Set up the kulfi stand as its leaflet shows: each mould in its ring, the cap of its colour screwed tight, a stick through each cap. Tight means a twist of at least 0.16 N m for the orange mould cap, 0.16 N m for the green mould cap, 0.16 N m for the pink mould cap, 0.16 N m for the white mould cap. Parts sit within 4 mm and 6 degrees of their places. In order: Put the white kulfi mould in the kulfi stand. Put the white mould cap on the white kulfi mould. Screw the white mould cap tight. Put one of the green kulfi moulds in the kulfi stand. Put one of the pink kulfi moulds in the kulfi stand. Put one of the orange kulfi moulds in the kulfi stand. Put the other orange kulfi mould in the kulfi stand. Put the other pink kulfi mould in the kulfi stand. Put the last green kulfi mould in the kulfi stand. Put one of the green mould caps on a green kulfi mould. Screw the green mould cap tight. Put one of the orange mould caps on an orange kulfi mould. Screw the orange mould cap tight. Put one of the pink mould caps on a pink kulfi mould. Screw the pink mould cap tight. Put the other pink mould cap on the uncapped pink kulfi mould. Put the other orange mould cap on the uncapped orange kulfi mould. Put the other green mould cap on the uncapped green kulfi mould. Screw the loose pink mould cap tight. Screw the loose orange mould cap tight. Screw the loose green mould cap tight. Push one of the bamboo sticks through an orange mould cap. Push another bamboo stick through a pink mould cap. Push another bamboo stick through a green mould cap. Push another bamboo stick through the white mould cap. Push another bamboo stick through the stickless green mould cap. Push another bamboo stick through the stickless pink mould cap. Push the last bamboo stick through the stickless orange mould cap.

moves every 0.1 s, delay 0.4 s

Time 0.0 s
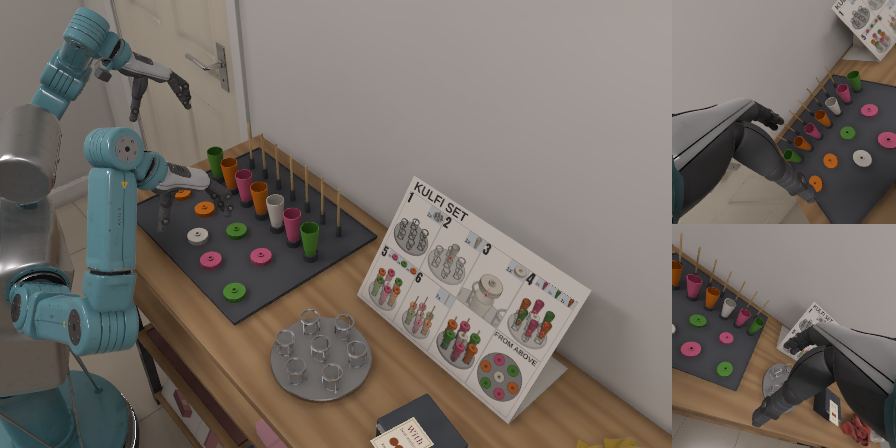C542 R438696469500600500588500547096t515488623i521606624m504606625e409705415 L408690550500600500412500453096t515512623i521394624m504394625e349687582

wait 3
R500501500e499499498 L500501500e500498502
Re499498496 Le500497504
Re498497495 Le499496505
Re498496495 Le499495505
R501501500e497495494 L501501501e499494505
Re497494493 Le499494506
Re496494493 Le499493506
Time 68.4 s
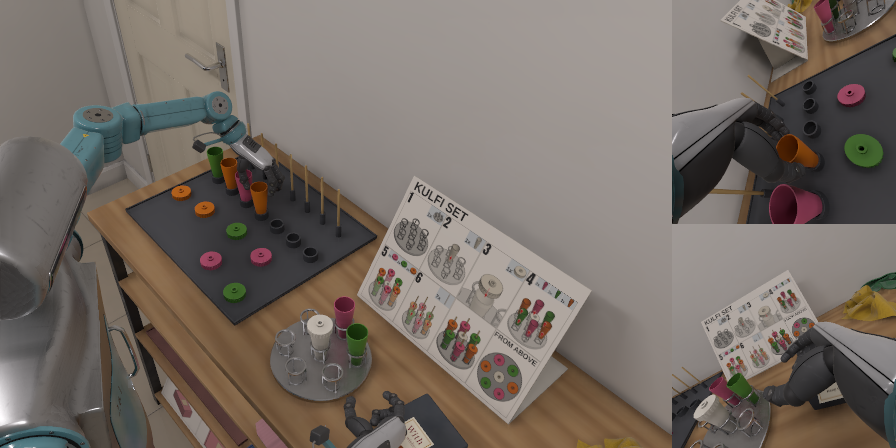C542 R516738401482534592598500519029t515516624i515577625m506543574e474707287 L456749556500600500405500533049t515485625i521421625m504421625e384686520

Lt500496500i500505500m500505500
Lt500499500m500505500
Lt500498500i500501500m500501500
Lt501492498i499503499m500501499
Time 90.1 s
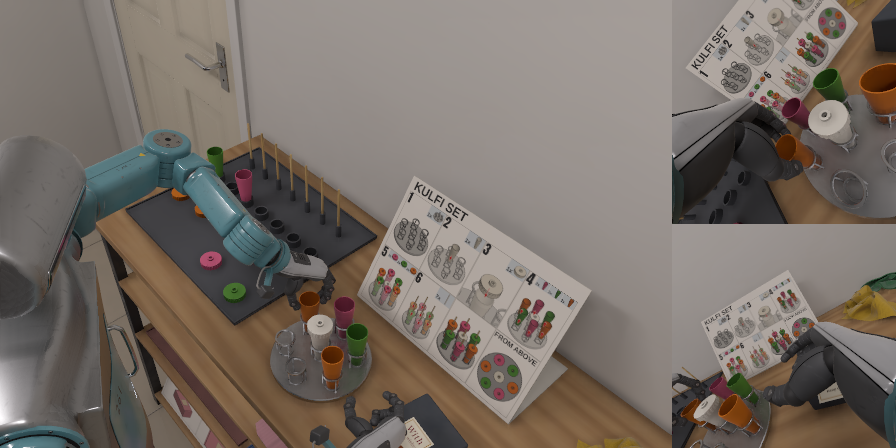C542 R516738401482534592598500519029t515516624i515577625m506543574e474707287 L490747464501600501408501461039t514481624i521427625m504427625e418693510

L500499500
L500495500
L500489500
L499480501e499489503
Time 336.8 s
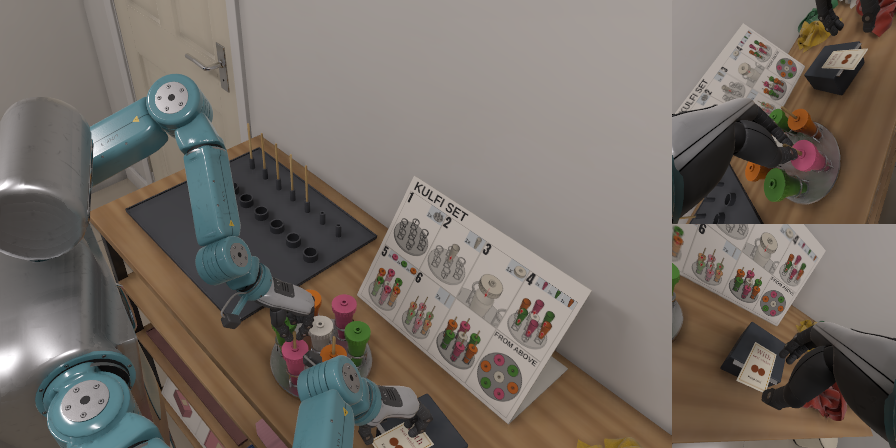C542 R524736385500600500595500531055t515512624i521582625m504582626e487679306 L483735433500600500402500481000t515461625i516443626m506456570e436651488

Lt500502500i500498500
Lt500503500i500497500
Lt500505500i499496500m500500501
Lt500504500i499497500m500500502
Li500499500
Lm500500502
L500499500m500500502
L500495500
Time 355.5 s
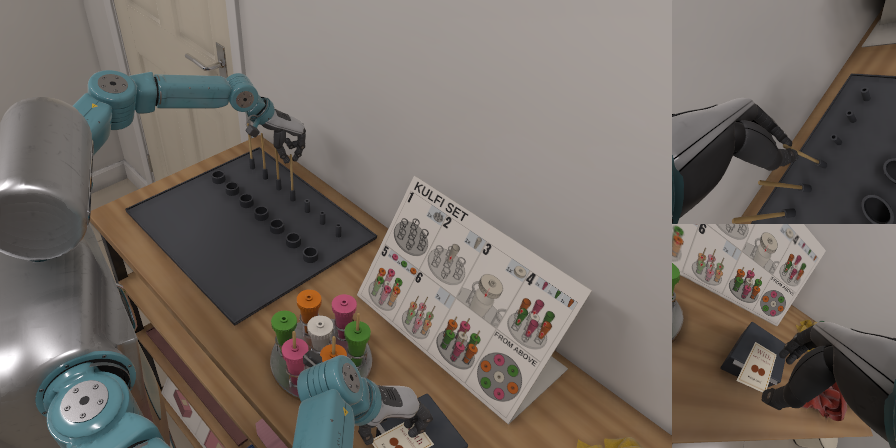C542 R524736385500600500595500531055t515512624i521582625m504582626e487679306 L475738573500600500407500464000t515463624i516443626m506456574e389675534

hold
Lm500500498
hold
hold
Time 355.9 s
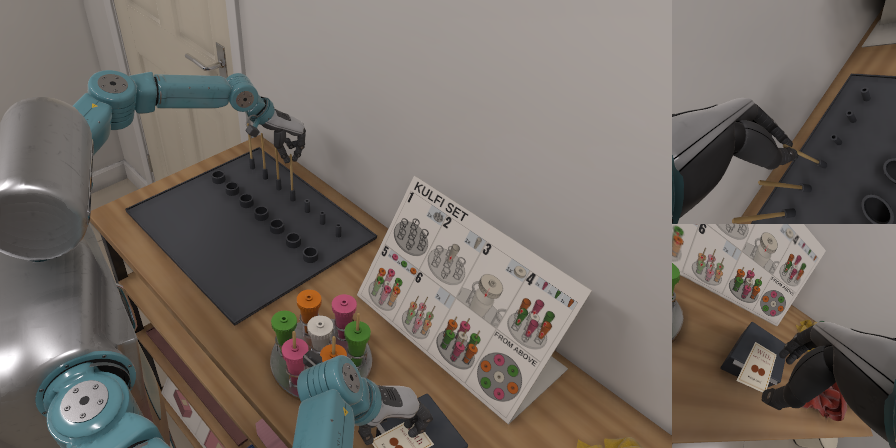C542 R524736385500600500595500531055t515512624i521582625m504582626e487679306 L475738573500600500407500464000t515462624i516444625m506456573e389675534

L500495500
L500488500
L500478500
L500470498
L501465494
L502466487e495481499
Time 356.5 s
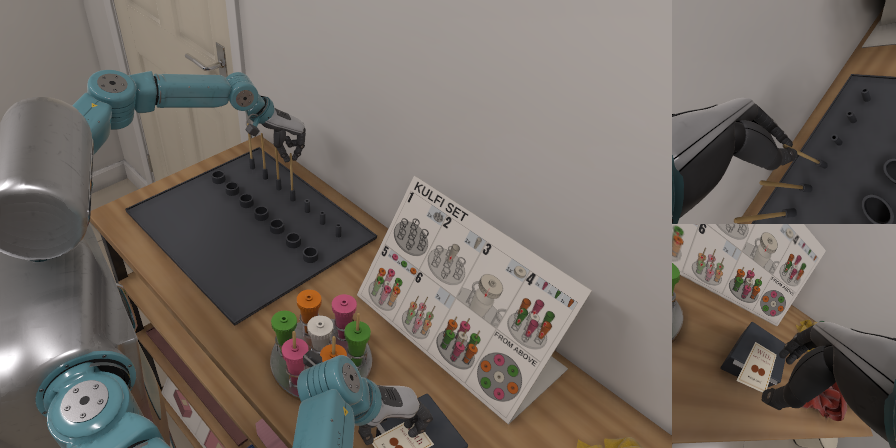C542 R524736385500600500595500531055t515512624i521582625m504582626e487679306 L475736573500600500407500464000t515462624i516444625m507456571e389674534

L504473476e494481498
L506481466e493483498
L507490456
L508493450
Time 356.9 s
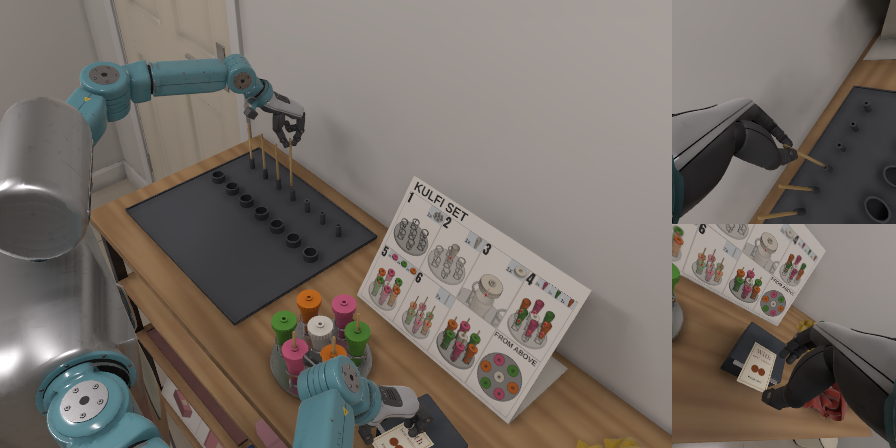C542 R524736385500600500595500531055t515512624i521582625m504582626e487679306 L475724571500600500407500464000t515462624i516444625m507456571e388670534

L508495447
L508496446500499500500e505485495
L509496446
L509496446
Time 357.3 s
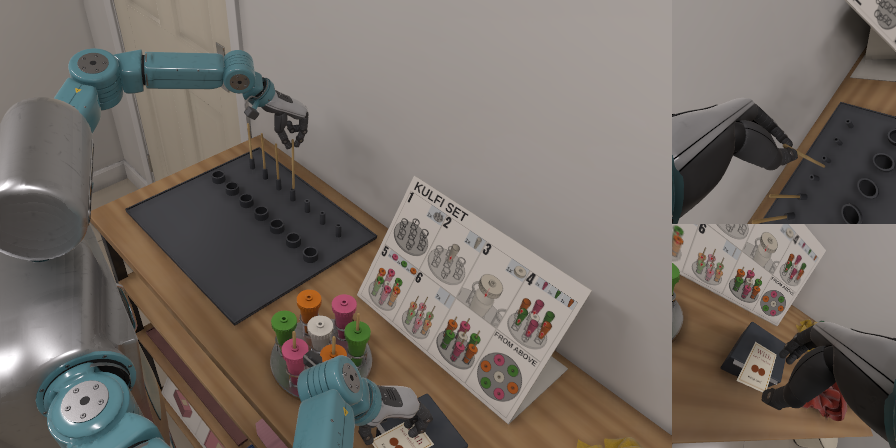C542 R524736386500600500595500531055t515512624i521582625m504582626e487679306 L478716555500600500407500463000t515462624i516444625m507456571e385663533

L509497447
L509496447e519487490
L508496446e522485487
L508496446499499500500e524487486
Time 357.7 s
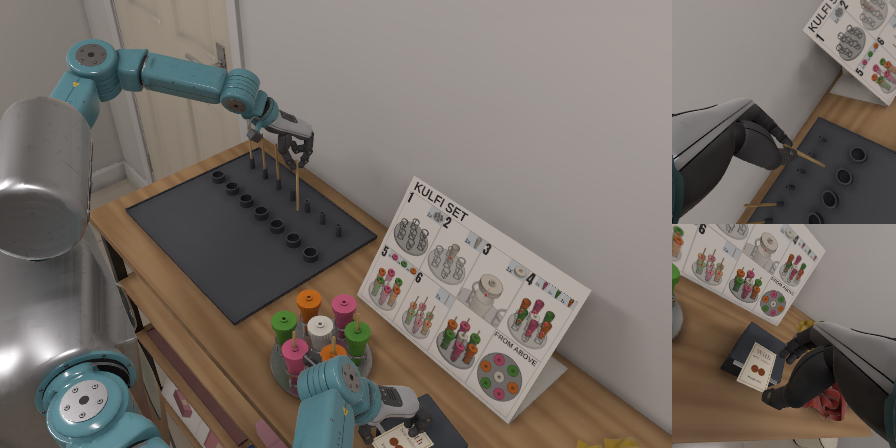C542 R523736385500600500595500531055t515512624i521582625m504582626e487678306 L482715532500600501407500463000t515462624i516444625m507456571e386657531

L509496447e527487483
L509496447
L508496447
L508496446
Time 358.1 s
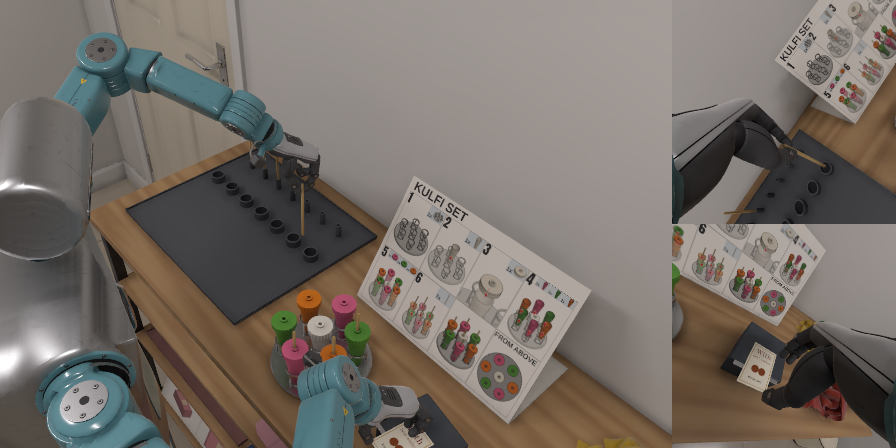C542 R524736385500600500595500531055t515512624i521582625m504582626e487679306 L485713509500600500407500462000t515462624i516444625m507456571e394652527

L509496447e530487471
L509496447
L509496447500499500500
L508496447
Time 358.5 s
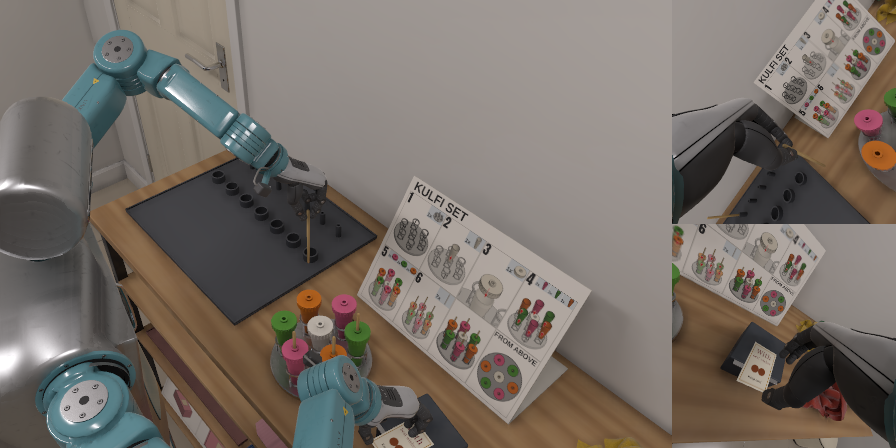C542 R524736385500600500595500531055t515512624i521582625m504582626e487678306 L489711487500600500408500462000t515462624i516444625m507456571e406647520

L507496453
L506497460e518495470
L504498471
L503499482
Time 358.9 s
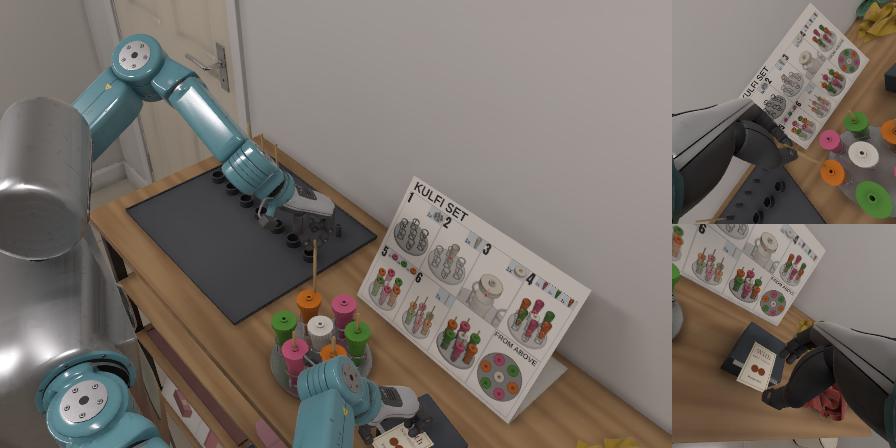C542 R523736385500600500595500531055t515512624i521582625m504582626e487678306 L493710464500600500408500461000t515462624i516444625m507456571e419642507

L502499492
hold
hold
hold
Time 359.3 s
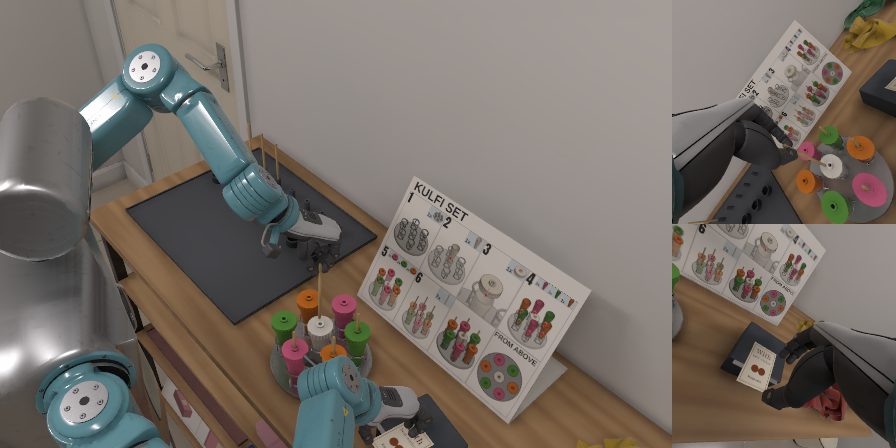C542 R524736385500600500595500531055t515512624i521582625m504582626e487679306 L495708449500600500408500461000t515462624i516444625m507456571e427640494

L500502500
L500503500
L499504500
L499506500
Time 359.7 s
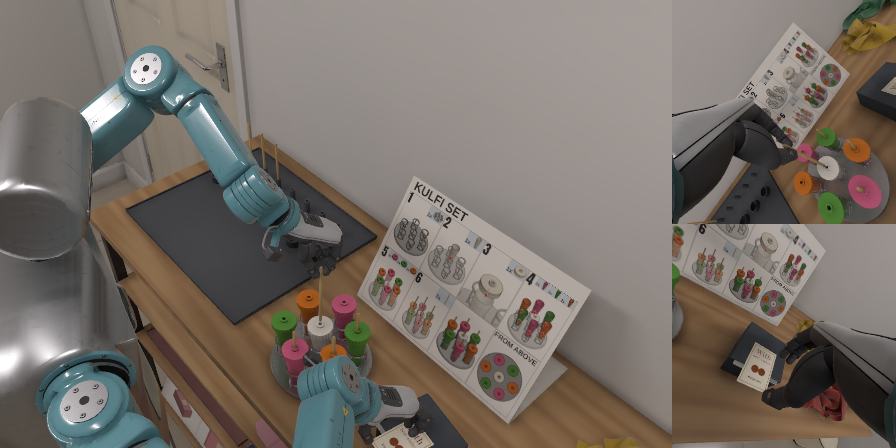C542 R524736385500600500595500531055t515512624i521582625m504582626e487679306 L496708447500600500408500461000t515462624i516444625m507456571e428640493

L500509500
L500514500
L500522500
L499529500
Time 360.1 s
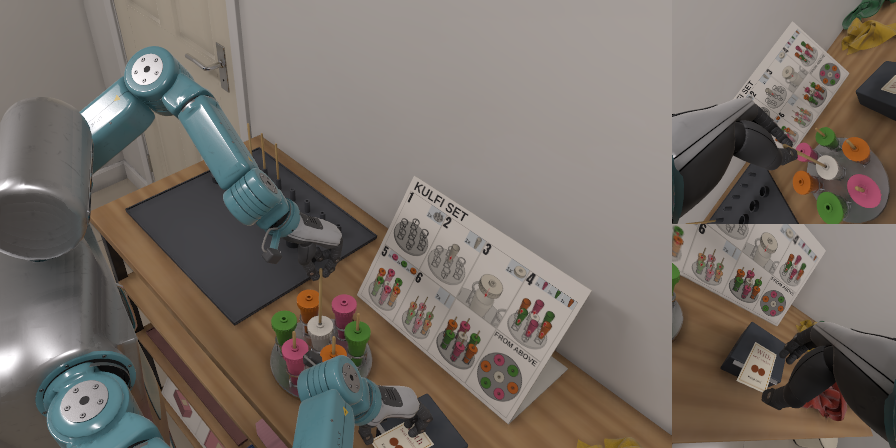C542 R524736385500600500595500531055t515512624i521582625m504582626e487679306 L495710447500600500408500461000t515462624i516444625m507456571e428641493

L499532500e509513497
L500533500
L500531499
L499529499
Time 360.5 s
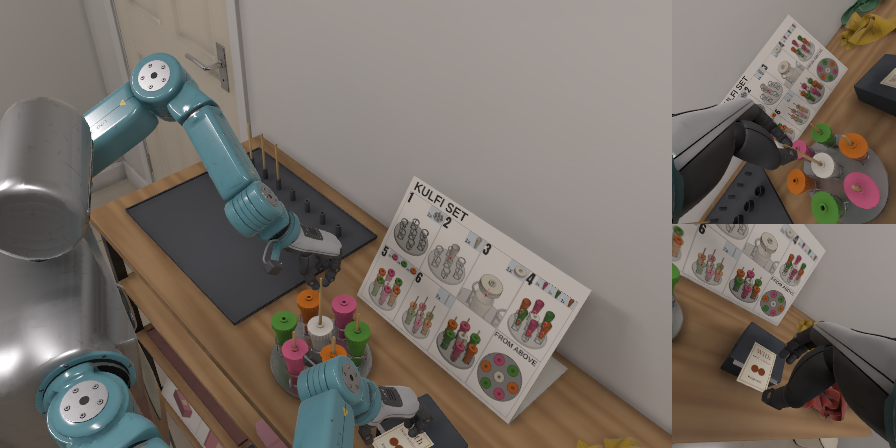C542 R523736385500600500595500531055t515512624i521582625m504582626e487679306 L495717447500600500408500461000t515462624i516444625m507456571e430644493

L499521500
L500512500
Le502508502
hold
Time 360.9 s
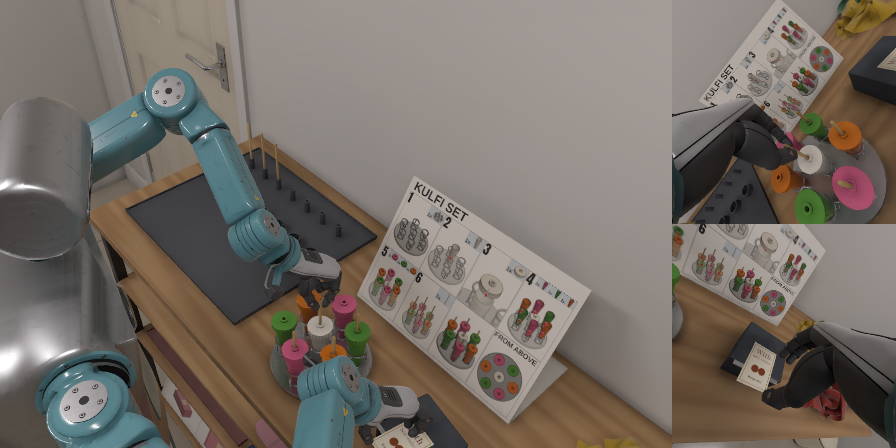C542 R524736385500600500595500531055t515512624i521582625m504582626e487678306 L495731447500600500408500461000t515462624i516444625m507456571e434650492

L500500501
hold
L500500500
hold
